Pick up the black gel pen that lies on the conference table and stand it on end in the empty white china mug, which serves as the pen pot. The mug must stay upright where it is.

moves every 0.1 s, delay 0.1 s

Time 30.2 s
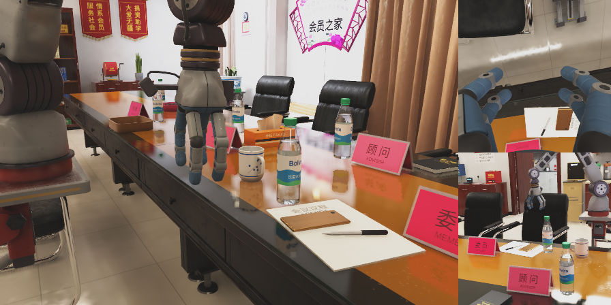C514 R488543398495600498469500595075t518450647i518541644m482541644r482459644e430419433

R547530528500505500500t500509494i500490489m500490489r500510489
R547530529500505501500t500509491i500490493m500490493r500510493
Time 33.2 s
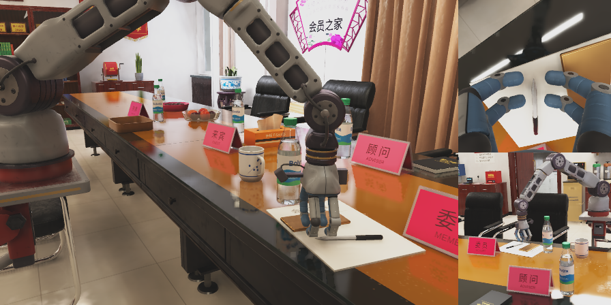C514 R541587430497600500498500600025t518479630i518521630m482521630r482479630e474460441

R500506500500500507500t500502500i500496499m500496499r500504499
R500506500t500505498i500492497m500492497r500508497
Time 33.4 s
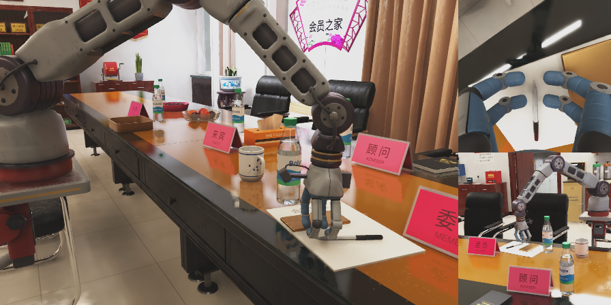C514 R540588429490600500498500600021t518482630i518519630m482519630r482481630e476464441

R500506500t500500501i500500501m500500501r500500501
R500506500
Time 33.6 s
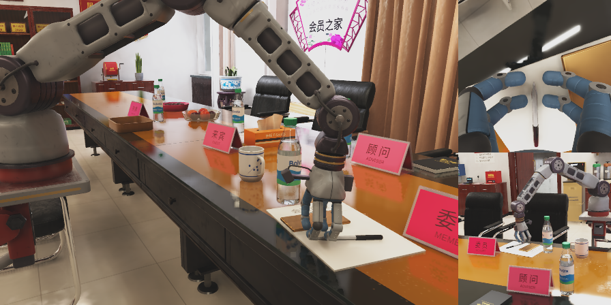C514 R540589430489599500498500600014t518484629i518514628m482514628r482486628e476465441

R500506500i500505502m500505502r500495502
R500506500
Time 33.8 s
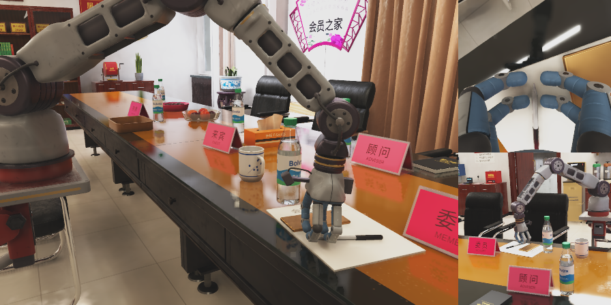C514 R540591430490599500498500600020t518482631i518518630m482518630r482482630e477465441

R500506500t500499500
R500506500
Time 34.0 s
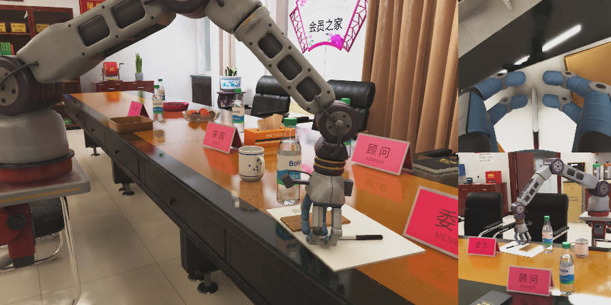C514 R540592430490599500498500600021t518482631i518519630m482519630r482481630e477466441

R500500500
hold
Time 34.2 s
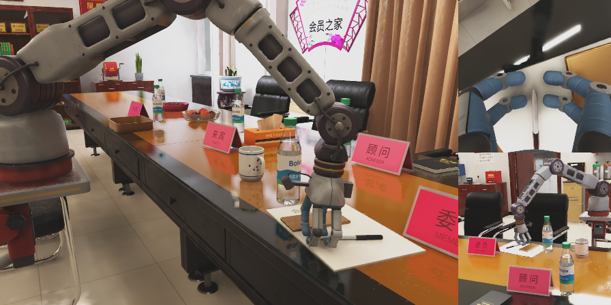C514 R540592430490599500498500600022t518481631i518519630m482519629r482481629e477466441

Rr500499501
hold
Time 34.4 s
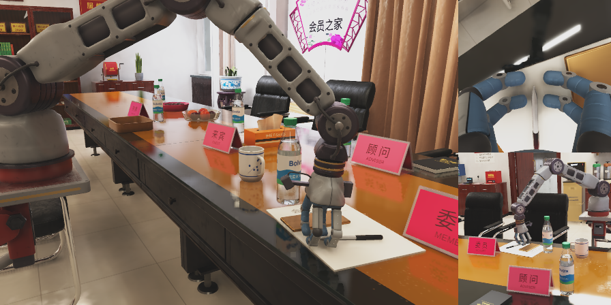C514 R540592430490599500498500600022t518481631i518519630m482519630r482481630e477466441

Rr500500501
Rm500500501
Rt500502500i500498500m500499501r500501501
Rt500505500i500495500m500495500r500504500
Rt500505500m500495500r500505500
Rt500504500i500495500m500495500r500505500
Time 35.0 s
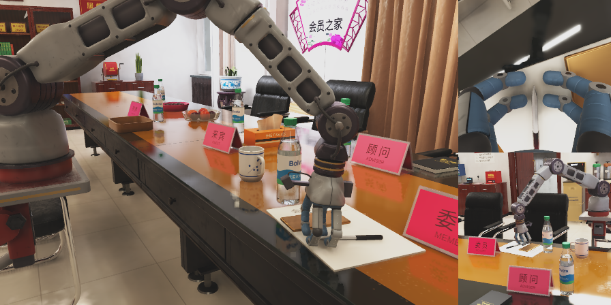C514 R540592430490599500498500600017t518484631i518516630m482517631r482483631e477466441

Rt500503500i500495500m500495500r500505500
Rt500503500i500495500m500495500r500505500
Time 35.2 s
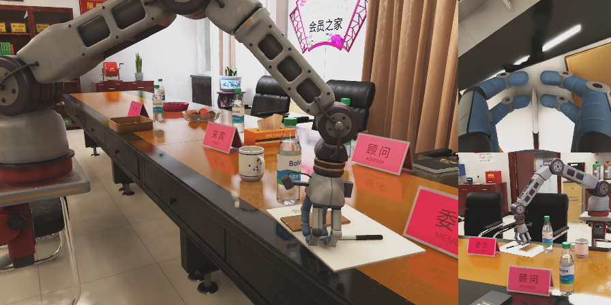C514 R540592430490599500498500600012t518486631i518514630m482514630r482486630e477466441

Rt500503500i500495500m500495500r500505500
Rt500504500i500495500m500501500r500499500
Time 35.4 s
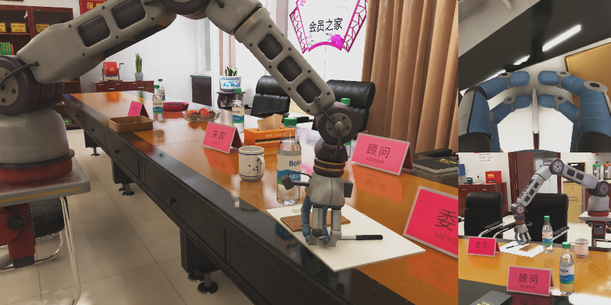C514 R540592430490599500498500600007t518488631i518511631m482512631r482488631e477466441

Rt500504500i500495500m500501500r500499500
Rt500504500i500495500
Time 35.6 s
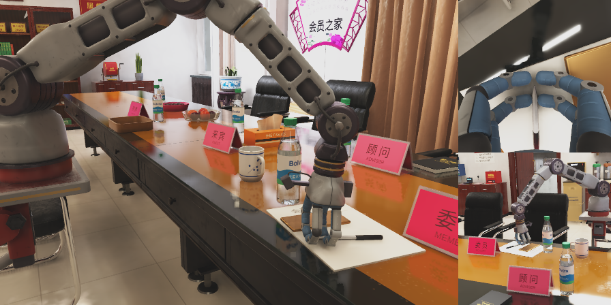C514 R540592430490599500498500600002t518490631i518508631m482512631r482488631e477466441

Rt500504500
Rt500500499i500499500m500499500r500501500
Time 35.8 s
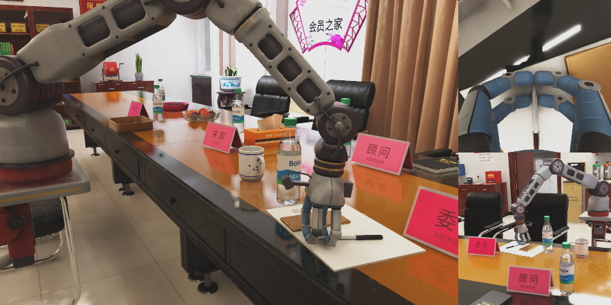C514 R540592430490599500498500600000t518493631i518506631m482513631r482487631e477466441

R500500500t500501498i500497497m500497498r500503498
R500497500i500497497
R500493500t500504497i500494496m500494497r500506497
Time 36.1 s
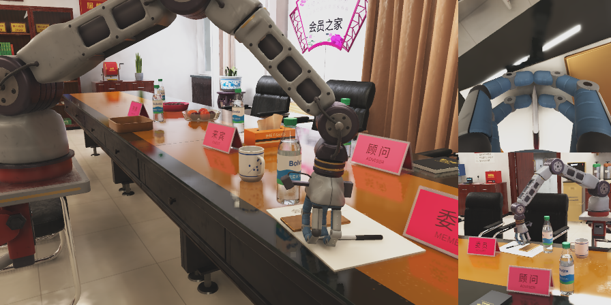C514 R540592430490599500498500600000t518492630i518505630m482512630r482488630e477466441

R500486500t500502499i500497499m500496499r500504499
R500480500r500503499
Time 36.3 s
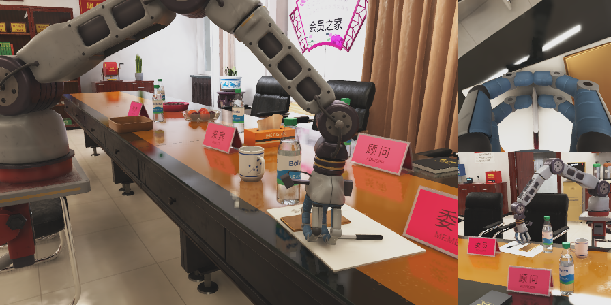C514 R540590430490599500498500600000t518493630i518505630m482511630r482489630e476464441

R500474500m500497499
R500474500
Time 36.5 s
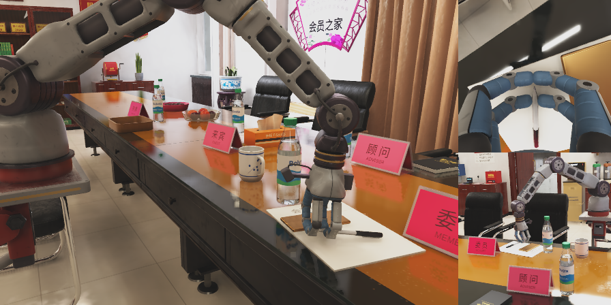C514 R540585430490599500498500600000t518492630i518505630m482511630r482488630e474461441

R500483500
hold
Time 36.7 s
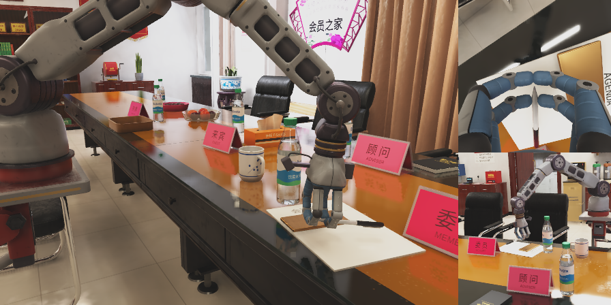C514 R540579430490599500498500600000t518492630i518505630m482511630r482488630e473458442

hold
Rt500501499i500498499
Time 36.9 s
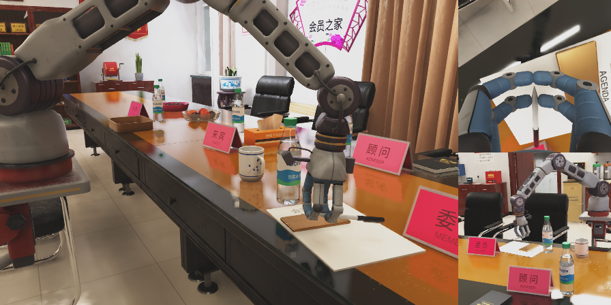C514 R540579430490599500498500600000t518492630i518505630m482511630r482488630e473458442

R498500500
R491496502500497502500
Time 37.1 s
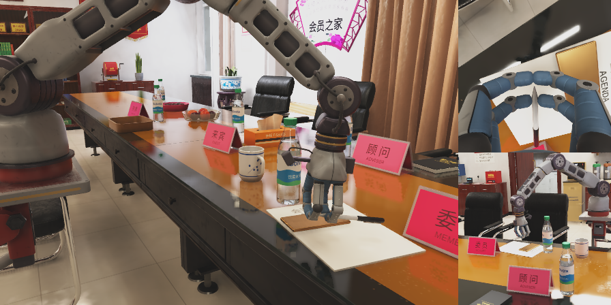C514 R540579430490599500498500600000t518492630i518505630m482511630r482488630e473458442

R483491504500494504500
R475485507499490506500
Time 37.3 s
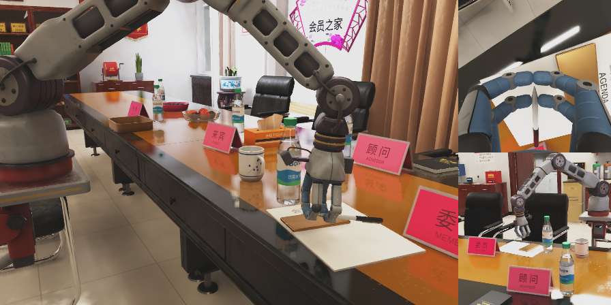C514 R537578430487599499494500600000t518492630i518505630m482511630r482488630e472456442

R469481509499488508500
R465478512499486510500
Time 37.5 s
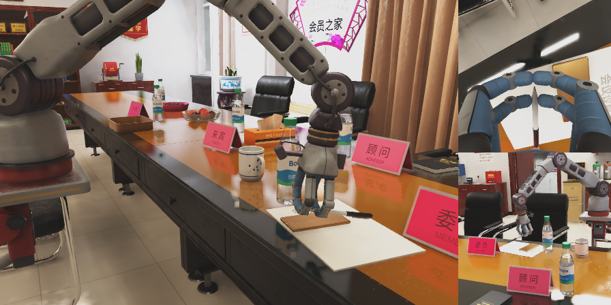C514 R532575431484599497488501599000t518492630i518505630m482511630r482488630e469451444

R464477515498485511500
R466476517497484511500
